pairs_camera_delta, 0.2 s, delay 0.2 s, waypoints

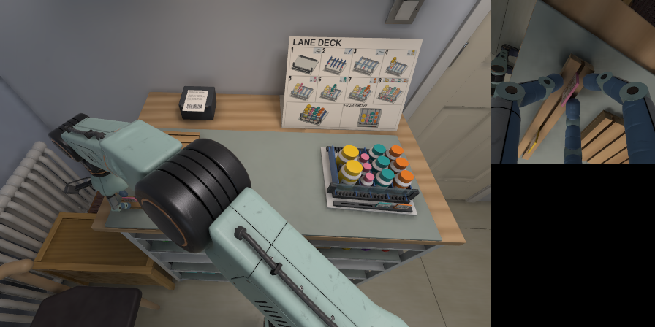R -329 96 684, 1 59 81, 4 -81 59, 27, tips 0 -21 147, 19 11 146, -19 11 146. Base. Head 3 54. Camera 1512, 0 -59 -81

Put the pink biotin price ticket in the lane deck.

position x=+0 y=+0 z=+0 grip=-16 thumb thumb_x=+0 thumb_y=+11 thumb_z=+0 index index_x=-7 index_y=-3 index_z=+0 middle middle_x=+7 middle_y=-3 middle_z=+0 | base forward=+0 left=+0 turn_left=+0.0
